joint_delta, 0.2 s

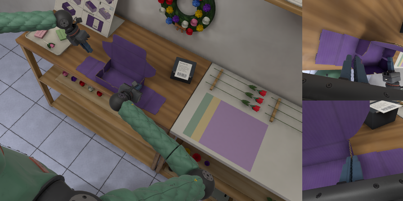R joints 47 33 -78 112 -10 -78 83, 777 -42 858, 89 -4 -46, -4 -100 0, 2. L joints 68 58 -80 101 94 -57 41, 794 274 931, 15 -48 -86, 3 -87 49, 8. Torso joints 744. Base. Camera 83 -366 1987, 49 17 -85, 47 -88 10

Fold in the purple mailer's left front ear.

R500507500505495512520498 L451512537441616524331501 T501 B500500500
